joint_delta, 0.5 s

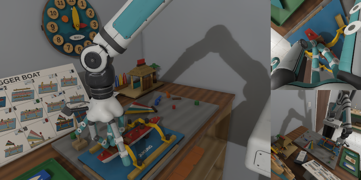R joints -36 29 102 0 48 126, 493 319 108, 0 0 -100, 0 -100 0, 4, tips 0 -9 147, 108 -35 133, 7 8 148, -7 8 147, -113 -37 129. Torso joints 660. Base. Camera 119 589 432, 64 -69 -35, -75 -66 -6

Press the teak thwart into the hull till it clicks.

R499512500500488501523t500532477i497501502m478471478r522472478l507502506
